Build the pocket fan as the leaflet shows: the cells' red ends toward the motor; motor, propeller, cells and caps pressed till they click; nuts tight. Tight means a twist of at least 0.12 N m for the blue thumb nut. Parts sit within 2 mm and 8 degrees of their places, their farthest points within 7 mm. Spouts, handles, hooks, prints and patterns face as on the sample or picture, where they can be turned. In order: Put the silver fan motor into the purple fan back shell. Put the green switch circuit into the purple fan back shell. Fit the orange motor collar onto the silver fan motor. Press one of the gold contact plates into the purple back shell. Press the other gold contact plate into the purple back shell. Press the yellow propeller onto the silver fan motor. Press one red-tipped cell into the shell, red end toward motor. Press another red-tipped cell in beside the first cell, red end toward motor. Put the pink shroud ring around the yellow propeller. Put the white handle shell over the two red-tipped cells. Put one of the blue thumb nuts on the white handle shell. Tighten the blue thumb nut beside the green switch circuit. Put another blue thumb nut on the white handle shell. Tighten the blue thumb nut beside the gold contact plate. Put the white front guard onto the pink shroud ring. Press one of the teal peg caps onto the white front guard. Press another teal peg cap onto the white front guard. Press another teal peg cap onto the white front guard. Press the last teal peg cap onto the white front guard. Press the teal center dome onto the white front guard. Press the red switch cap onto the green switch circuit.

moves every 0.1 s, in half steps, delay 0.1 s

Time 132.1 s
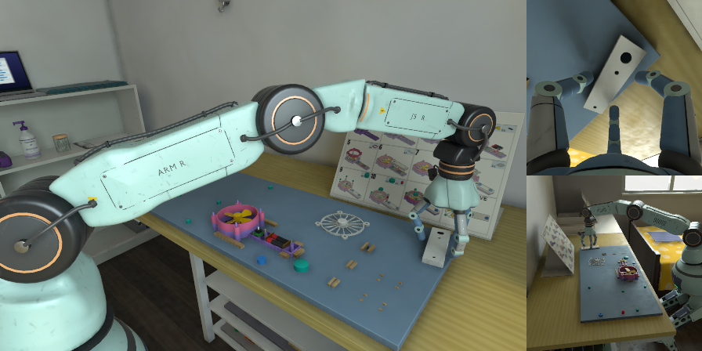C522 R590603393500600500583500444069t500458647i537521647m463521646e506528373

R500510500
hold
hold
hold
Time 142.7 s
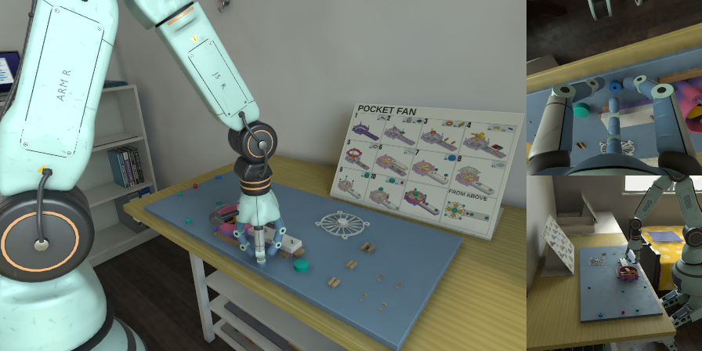C522 R493603391500600500498500600031t500476647i521512646m480512647e450469370

R498510501
hold
R500502500
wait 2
Rt500505500i496498500m504498500
R500500500
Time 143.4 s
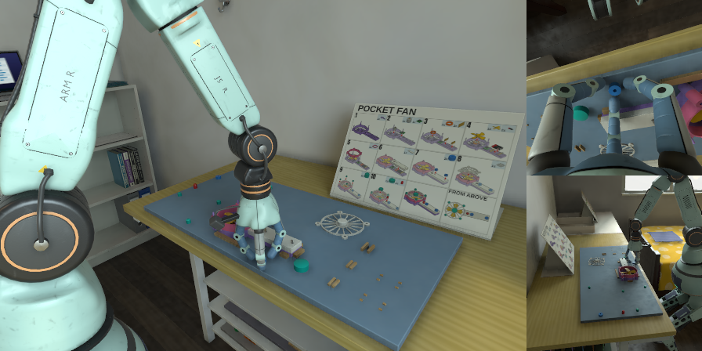C522 R493605391500600500498500600031t500476647i521512646m480512647e451469371

R500500500500500500500t500506500i496498500m504497500
Rt500506500i496497500m504497500
Rt500506500i496498500m504497500
Rt500506500i496497500m505498500
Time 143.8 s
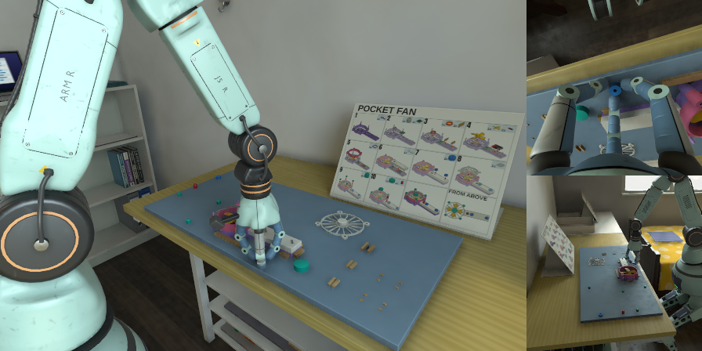C522 R493605391500600500498500600022t500481647i517510647m483509647e451469371

Rt500506500i495497500m505498500
R501486506500490500500t500504498i496498498m504498498
R501470513500476500500t500507496i492496495m507495495
R502466520500450500500t500506496m508495495
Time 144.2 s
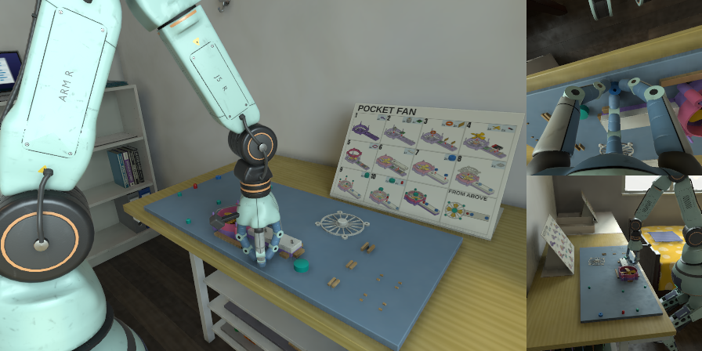C522 R493604392500600500495500600015t500486648i514508648m486508648e450469371

R504472528500424500500t500505497i493496496
R503482530500412500500i494496497m507496496
R503488530500410500500
R502490529500410500500
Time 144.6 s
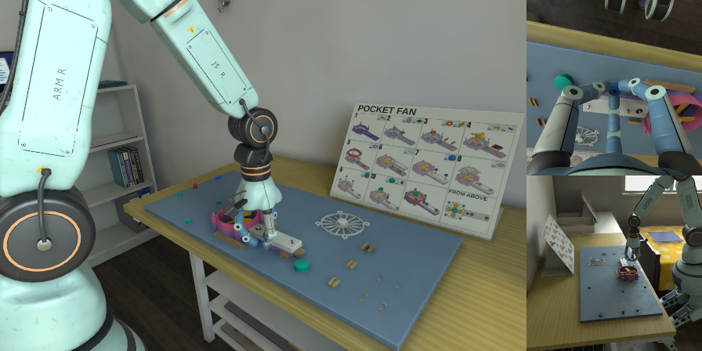C522 R493598397500600500447500585014t500486647i513508646m486508647e447468370

R504492528500408500500
R504494528500408500500
R503492530501408502500
R503492530500410500500
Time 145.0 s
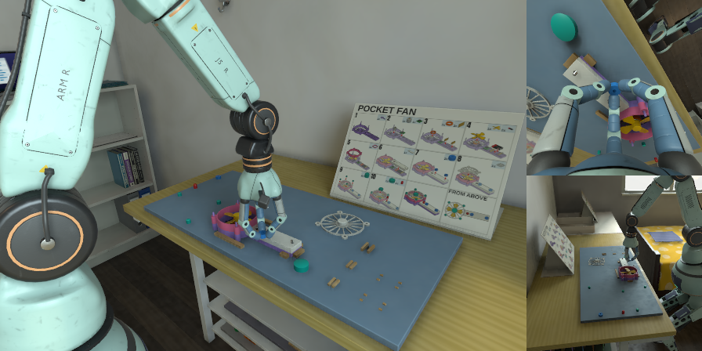C522 R494596403500600499405500532014t500486647i514508646m486508646e447468371

R504494532502412499500
R502496533502424499500
R503498530500444500500
R503504521500468500500
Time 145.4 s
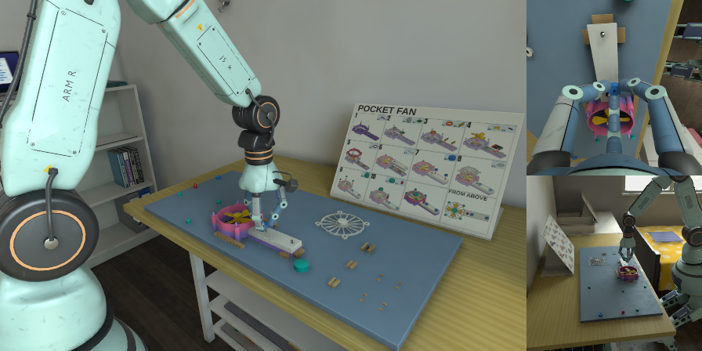C522 R495595410500600500405500469014t500486647i514508646m486508646e448469373

R500510509500490500500
R499508503
hold
R500500500
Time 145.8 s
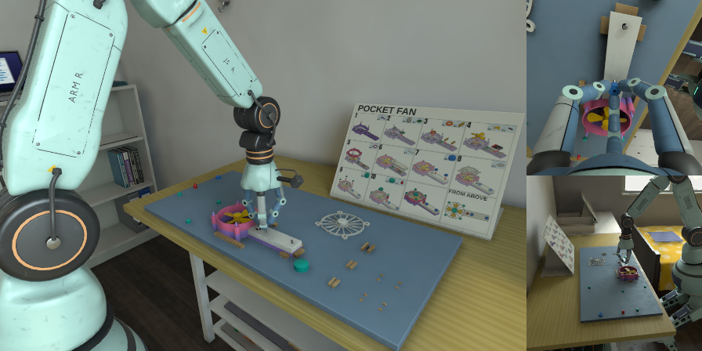C522 R495596413500600499411500455014t500486647i514508646m486508646e450470375

hold
hold
R503502498i494498498
R505504497501500502500
R503506498
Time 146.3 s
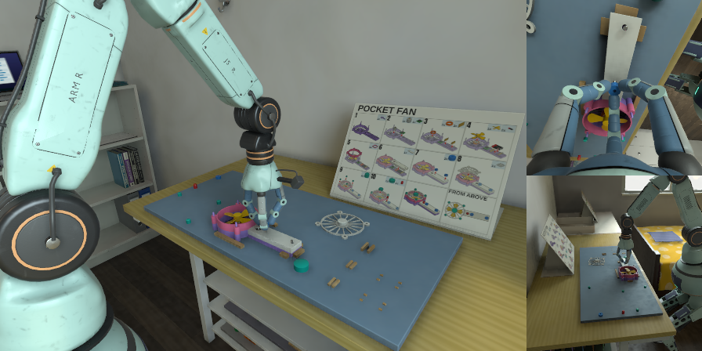C522 R495596413500600500410500456014t500486647i514508646m486508646e450470375

R501506497i493497497
R499506498
R500506500
R500506500
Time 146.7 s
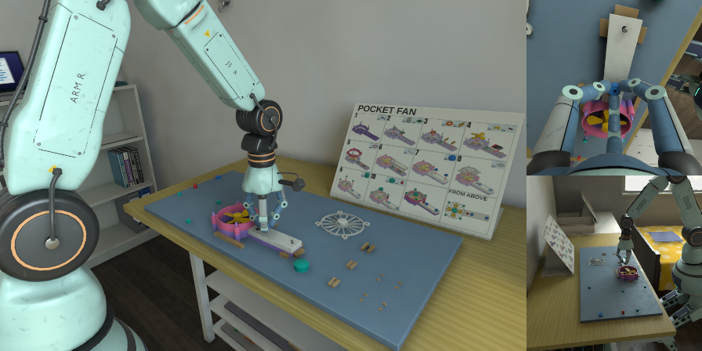C522 R496597413499600500410499456015t500486646i513508647m486508646e451471376

R500506500
R500506500
R500504500
hold
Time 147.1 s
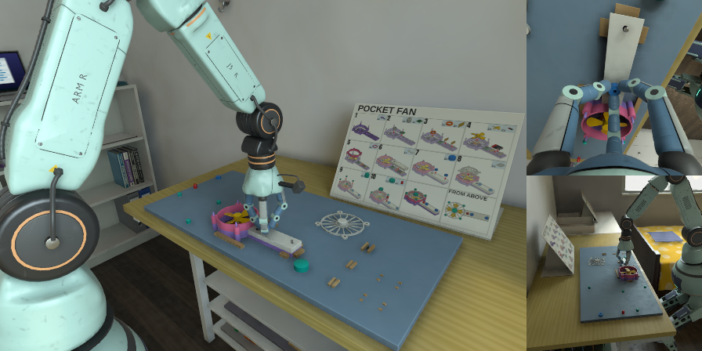C522 R496599413499600500410499456014t500486646i513508646m486507646e452471376

Rt500504498i495497497m507496497
hold
Rm508496497
Rt500505498m509496496
hold
Rt500504498i496499498m506497497
Rt500501499i498499499m502499499
Rt500499500i501500500m499500500
Rt500497500i503501500m497502500
Rt500496500i504502500m497502500
Ri503502500
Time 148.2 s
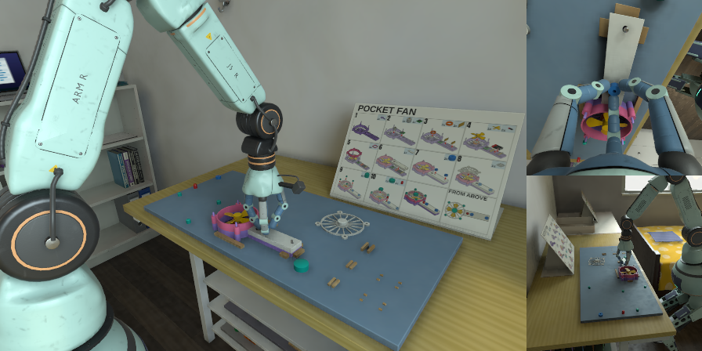C522 R496599413499600500410499456019t500483646i515508646m483509647e452471376

Rt500497500
hold
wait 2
R497498499
hold
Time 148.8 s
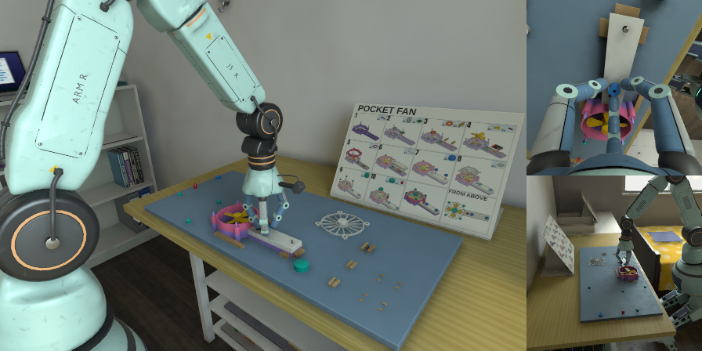C522 R496599413499600500410499456024t500480646i517510646m482510647e452471376

hold
hold
Rt500505500i496498500m505498499
hold
Rt500505500m505498500
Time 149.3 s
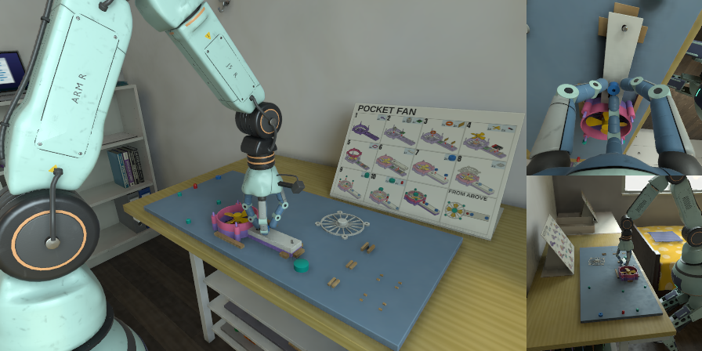C522 R495598413499600500410499456023t500481646i517509646m482509647e451471376

Ri496498500m504498500
Rt500499500m499500500
Rt500501499i500501500m501499499
Rt500506498i495498498m507496497
Rt500510496i491495495m511494495
Rm511494495
hold
R500500500500508500500
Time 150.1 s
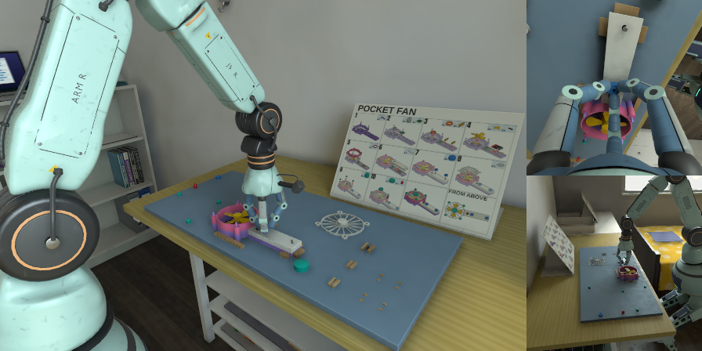C522 R495598413499600500410499456014t500485646i512507646m487508646e451471376

R500500500500546500500
R500500500500586500500
R500500500500606500500
R500500500500610500500t500509496i489495494m511492494
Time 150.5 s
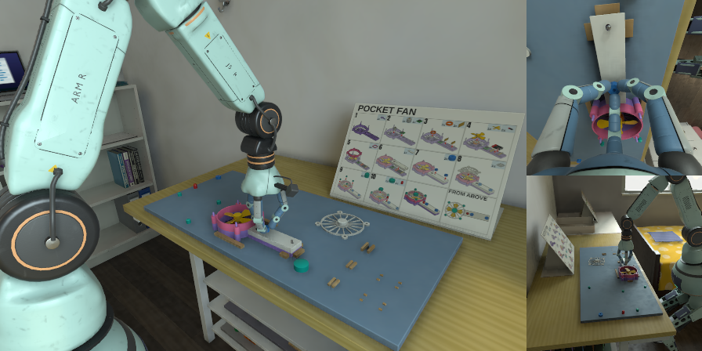C522 R495598413500600500401500487013t500486646i513506646m487508646e451471376

R500500500498610501500t500510495i488494493m512491492
R500500500498610501500i487494493m513490492
R500502500500612500500
R500502500500612500500t500506498i491497496m508493496
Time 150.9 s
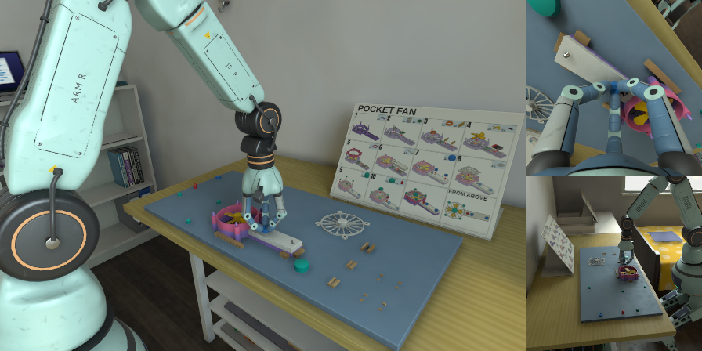C522 R495598413500600500424500565012t500486646i512506646m488508646e451471376

R500500500500612500500t500504498i494499497m505494497
R502500499500610500500
R502502499500610500500
R502502499500610500500
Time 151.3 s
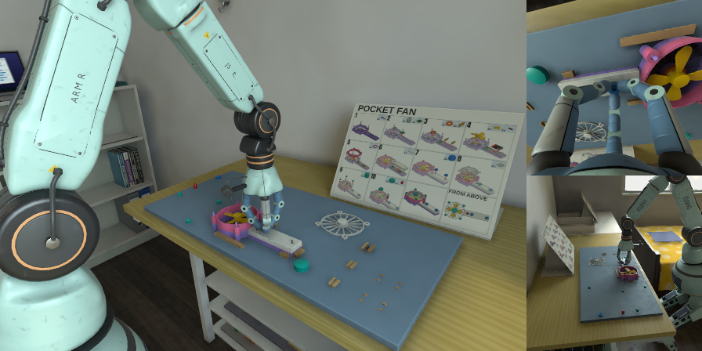C522 R495598413500600500487500599013t500486646i513507646m487508646e451471376

R500500500500612500500i492497497
R500500500500610500500t500505498i491497496m507493496
R502500499500612500500
R502500499500610500500
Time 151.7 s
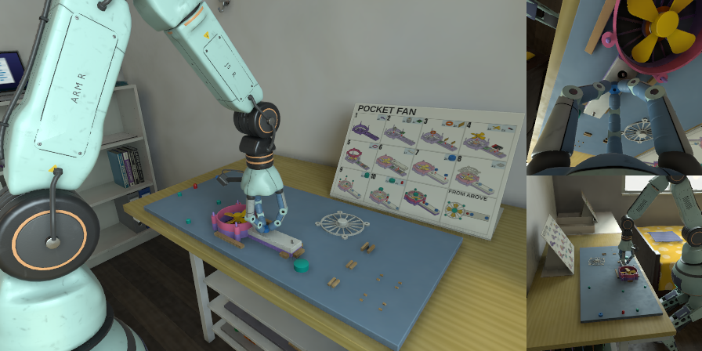C522 R495598413500600500565500576013t500486646i513507646m487508646e451471376

R502502499500608500500
R502502499500612500500t500505498i492498497m504495497
R499500498500612500500
R499500498500610500500
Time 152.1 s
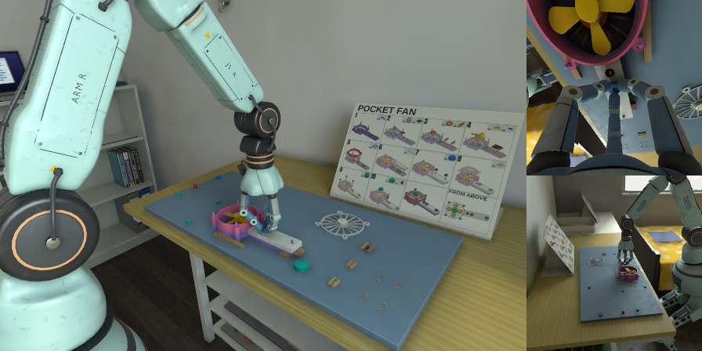C522 R495598413500600499600500493013t500485647i513507646m488507646e451471376

R501502497500610500500
R499502498500610500500
R499500498500610500500
R499500498500612500500
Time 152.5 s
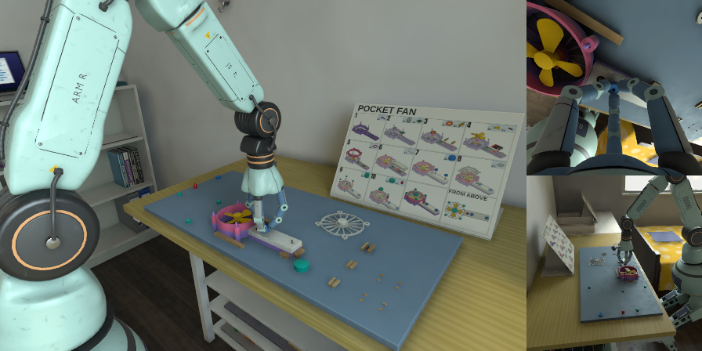C522 R496598413500600499570499429013t500485647i513507646m487507646e451471376

R499502498500610500500
R499502498500610500500
R499500498500610500500
R500500500500602500500
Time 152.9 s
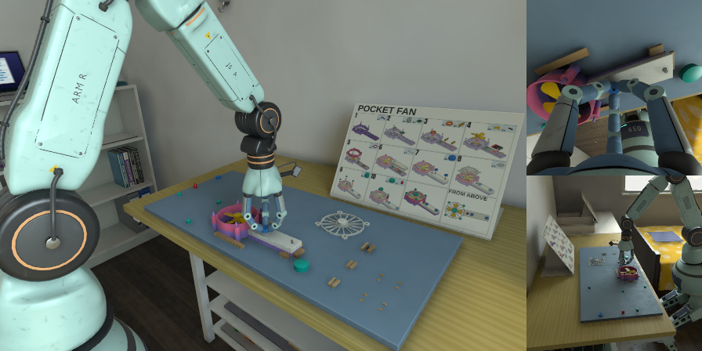C522 R496598413500600499484500401013t500485647i512507646m487507646e451471376

R500502500500566500500
hold
hold
R500500500500500500500
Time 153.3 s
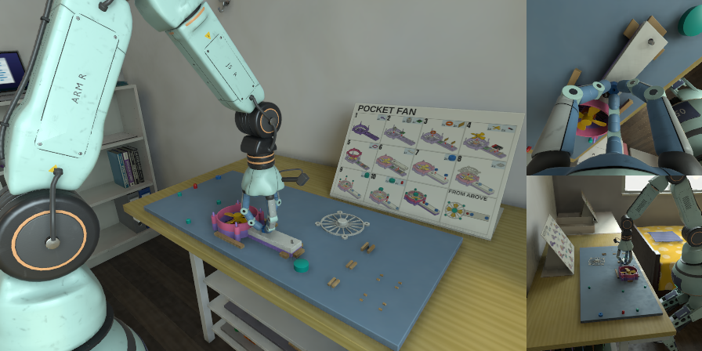C522 R496598413500600500439500421013t500485647i512507646m487507646e451471376

Rt500504498i496499498m504497498
Rt500501499i498500499m501499499
Rt500499500i501501500m499501500
Rt500497500i503502500m497501500
Rt500496500i504502500m496502500
hold
Rt500497500m499501500
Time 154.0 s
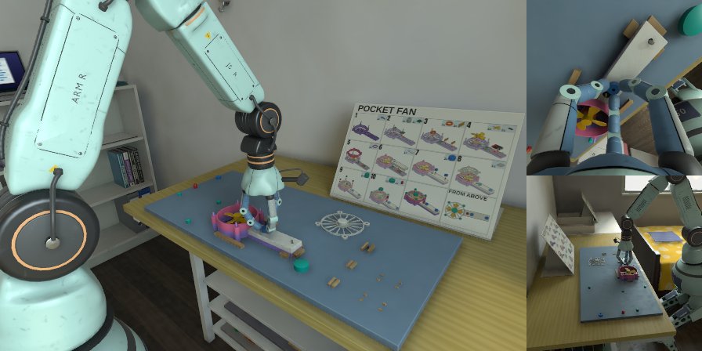C522 R496598413500600500439500421019t500482647i515508646m484508646e451471376

Ri502501500m500501500
hold
hold
R500498500500492500500
R500498500500450500500i500500501
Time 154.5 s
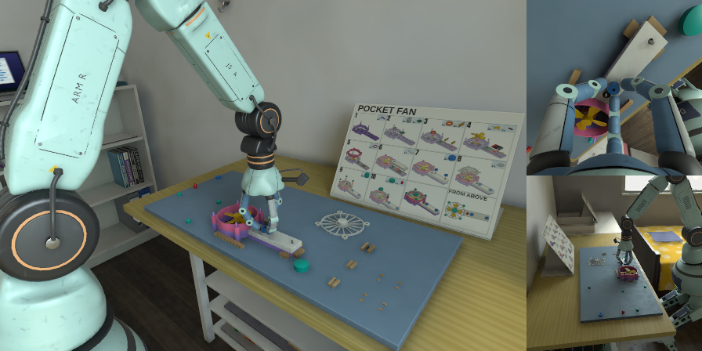C522 R496598413500600500439500421024t500479647i517510646m483510646e451471376

R500498500500406500500
R498498501500386500500
R498498501500382500500
R500500500500382500500
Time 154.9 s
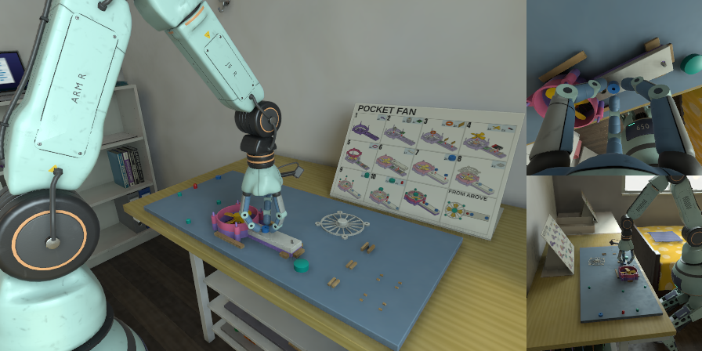C522 R495598413500600500493500400025t500479647i518510647m483510646e451471376

R500500500500380500500
R500500500500382500500
R500500500500380500500
R500500500500382500500
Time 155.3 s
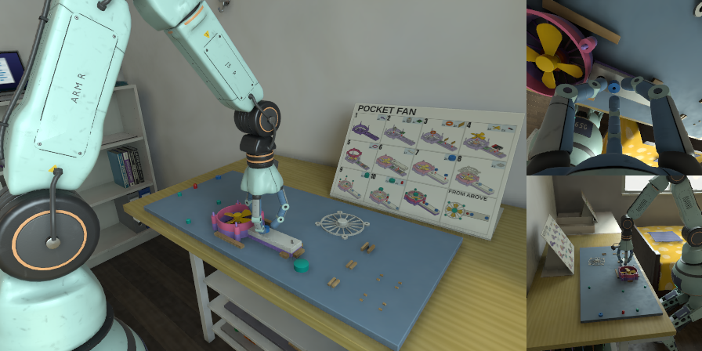C522 R495598413500600500574499432025t500479647i518510647m483510646e451471376

R500500500500382500500
R500500500500380500500
R500500500500382500500
R500500500500382500500
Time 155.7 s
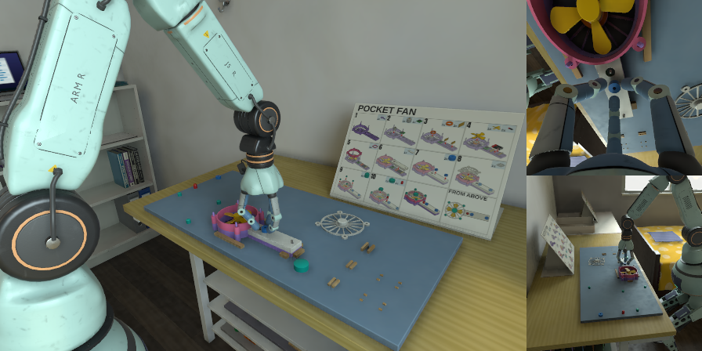C522 R495598413500600500600500504025t500479647i518510647m483510646e451471376

R502500499500380500500
R502500499500380500500
R500500500500382500500
R500500500500382500500
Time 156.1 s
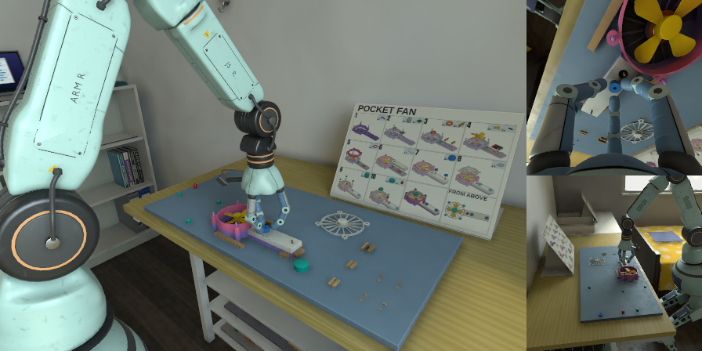C522 R495598413500600500550500587025t500479647i518510647m483510646e451471376

R500500500500380500500
R500500500500380500500
R500500500500382500500
R500500500499382498500
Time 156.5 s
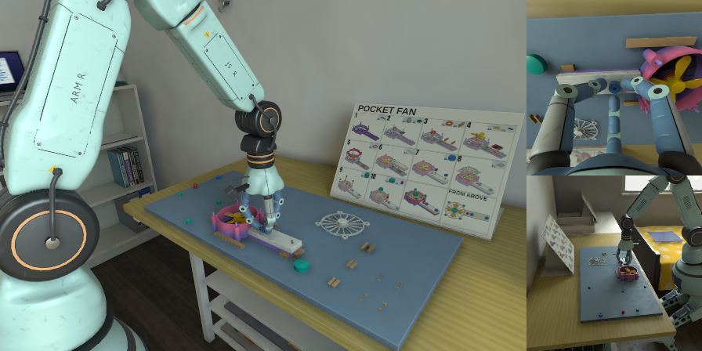C522 R495598413500600500463499593025t500479647i518510647m483510646e451471376

R500502500499380498500
R500500500500382500500
R500500500500382500500
R500502500500380500500
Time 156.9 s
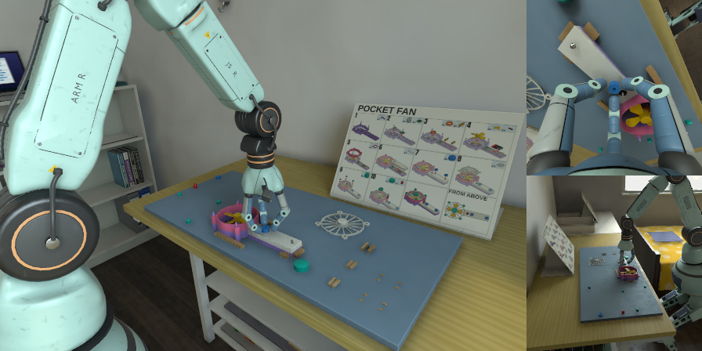C522 R495598413500600500405500530025t500479647i518510647m483510646e451471376

R500504500500390500500
R500502500500432500500
hold
R500500500500496500500
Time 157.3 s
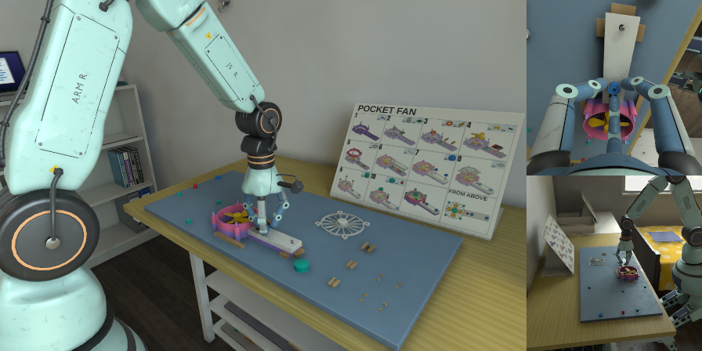C522 R496598413500600499410499457025t500479647i518510647m483510646e451471376

hold
hold
Rt500505500i495497500m504498500
hold
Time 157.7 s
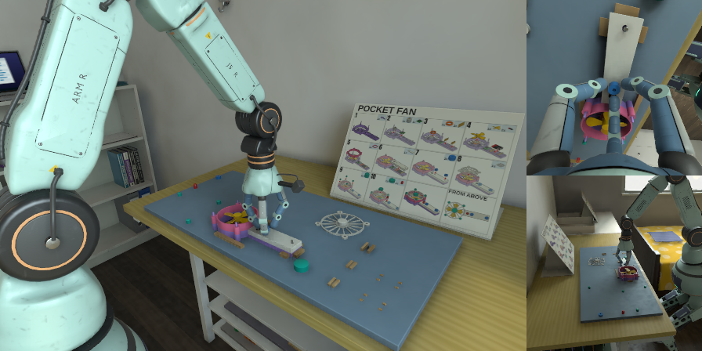C522 R496598413500600499410499455025t500479647i518510647m483510646e451471376

Rt500505500i495497500m504498500
Rt500505500i495497499m502499500
Rt500501500i498499499
Rt500505497i493496496m506496496
Rt500508496i489494494m511493494
hold
Rt500507497m509495496
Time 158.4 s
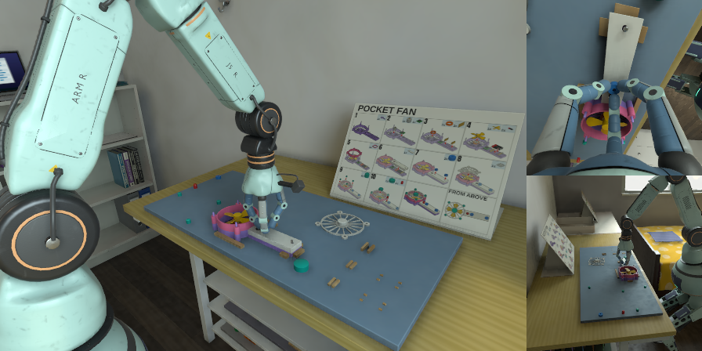C522 R496598413500600499410499456013t500486646i512507646m487507646e451471376

Rt500504498i493496497m506497498
R500502500500508500500
R500502500500550500500m506497497
R500500500500594500500
R500500500500614500500
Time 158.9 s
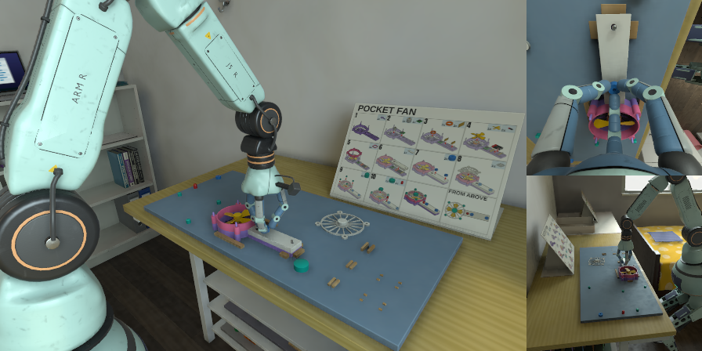C522 R496598413500600500404500471014t500485646i512506647m487508646e451471376

R500502500500620500500i492498496
R500502500500618500500
R500502500500620500500m505495497
R500500500500620500500
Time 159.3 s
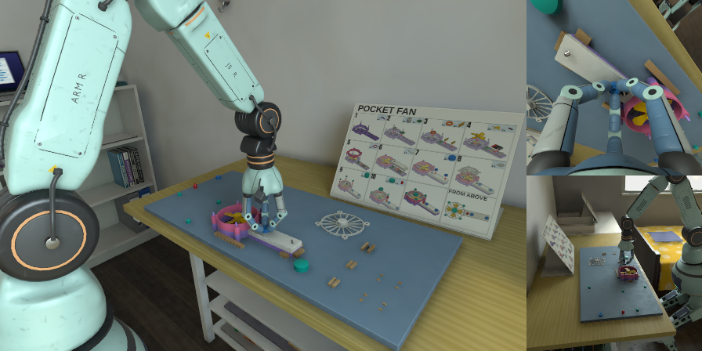C522 R495598413500600500423500563013t500486646i512506647m487509646e451471376

R500500500500620500500
R501502502500618500500
R503502501500618500500
R502500499500618500500i492499496m504494497
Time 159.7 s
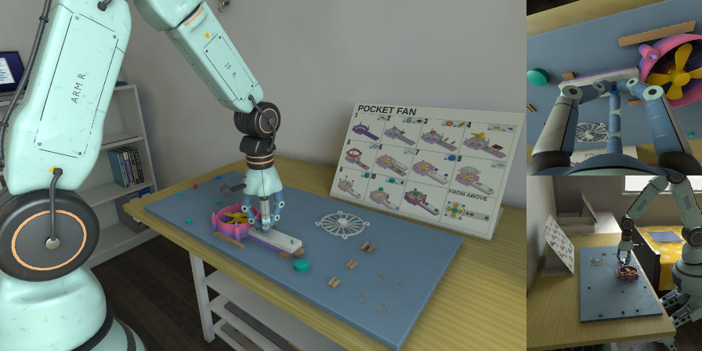C522 R495598413500600500502500600013t500486646i513506646m488509646e451471376

R502500499500618500500i491499496
R502502499500620500500m503495498
R502502499500618500500
R502502499500618500500
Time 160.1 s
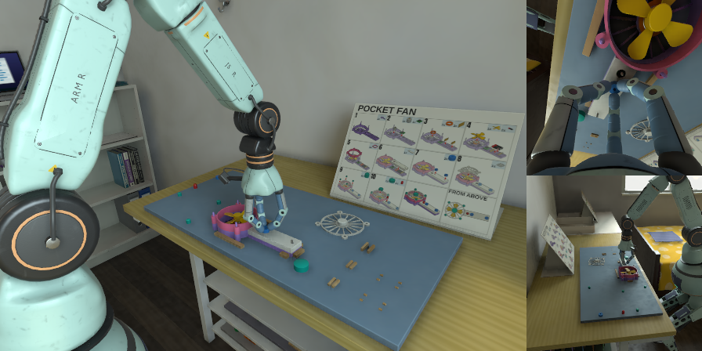C522 R495598413500600500579500561012t500486646i513506646m488507645e451471376

R502502499500620500500m503497499
R502502499500620500500i490499496m503498499
R501502497500618500500
R501502497500618500500
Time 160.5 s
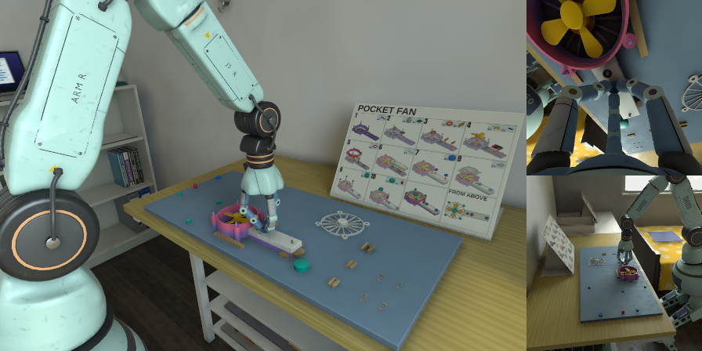C522 R495598413500600499599500487011t500486646i512506646m488506645e451471376

R499502498500618500500i493500497
R499502498500620500500
R499504498500618500500
R499504498500618500500t500504499i495499499m504498498
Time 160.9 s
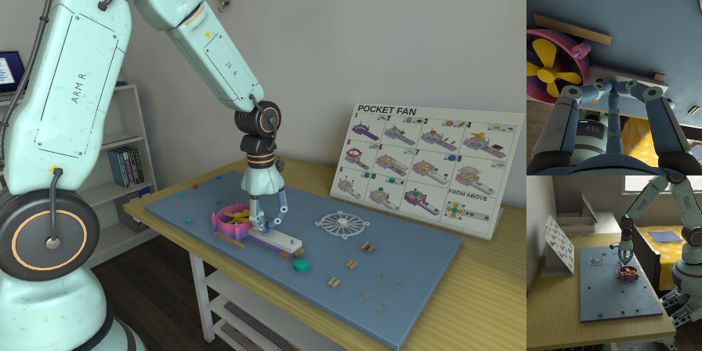C522 R496598413500600500552500415009t500487646i509506645m488506645e451471376

R499504498500620500500t500503499i496497499m505498498
R499504498501620502500i496497498
R497504499501610502500i495497497m505497497
R498504501498570501500t500503499i493497497m505496497
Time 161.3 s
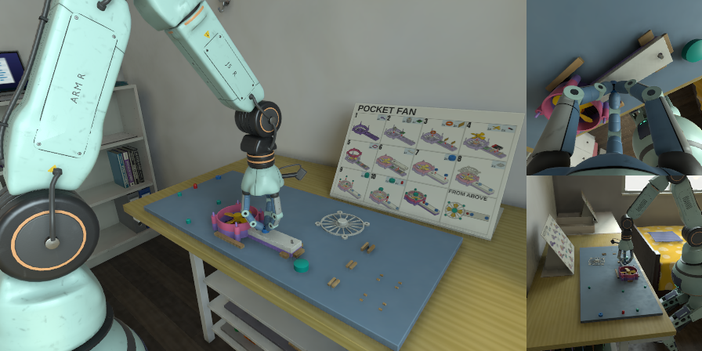C522 R496598413500600500457500410007t500489645i510504645m489507645e451471376

R498504501498526501500t500504498i492497496m506496496
Ri491496496m507495496
Rt500504498i490496495m508495495
Rm509495495
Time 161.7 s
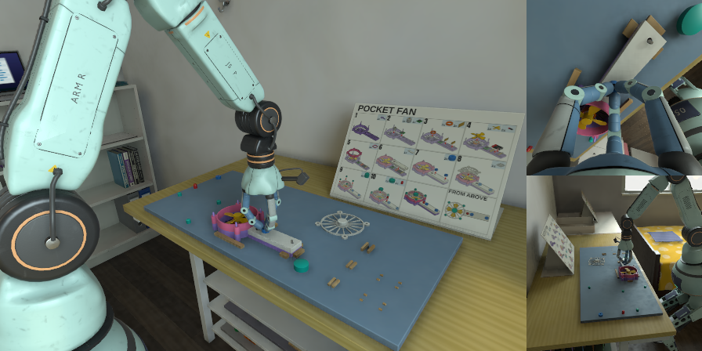C522 R495598413500600500438499421006t500490644i510504645m490506645e451471376

Rt500501499i494498497m505497497
R500502500t500494501i502502500m498501500
Rt500490502i508506501m493504501
R499500503500490500500t500489503i509507502m492504502
R498500501500450500500i509506502
R500500500500406500500t500498501i504502501m497502501
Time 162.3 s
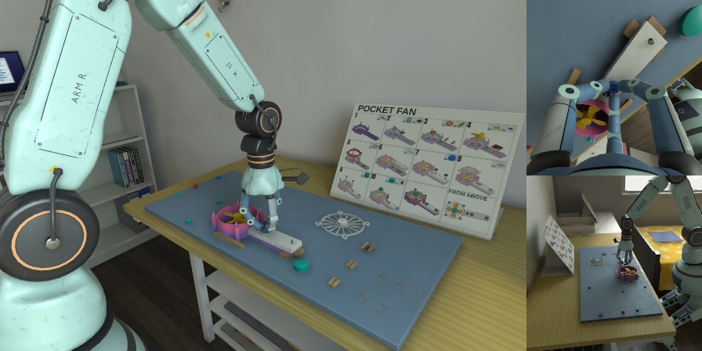C522 R495598413500600499439499420016t500483645i513507645m486508645e451471376

R500500500500384500500i501500500
R500500500500380500500
R500500500500382500500
R500500500500380500500i499500500
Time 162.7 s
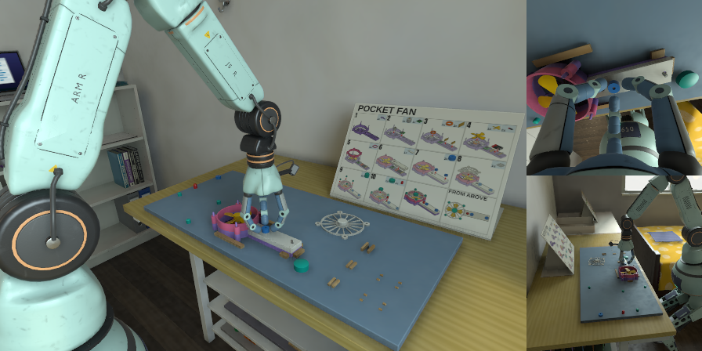C522 R495598413500600499504499400026t500479647i519511647m482510647e451471376

R500500500500382500500
R500500500501382502500
R500500500501380502500
R500500500500380500500
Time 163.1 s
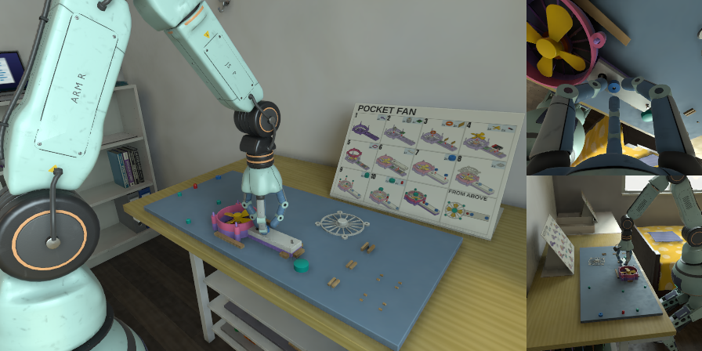C522 R495598413500600499580499441026t500479647i518510647m482511647e451471376

R500500500500380500500
R500500500500382500500
R500500500500382500500
R500500500500382500500
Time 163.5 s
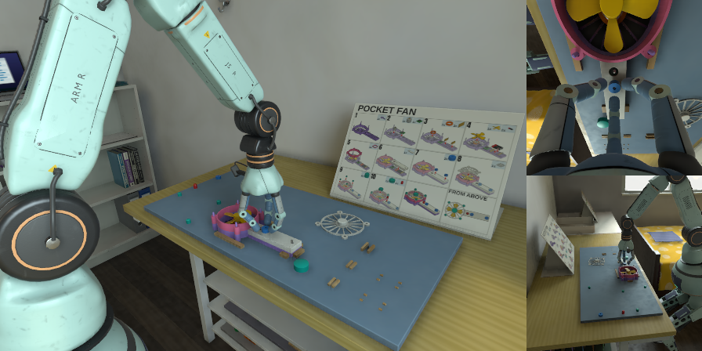C522 R495598413500600500596500527025t500479647i518510647m482511647e451471376

R500500500500380500500
R500500500500382500500
R500500500500380500500
R502500499500380500500
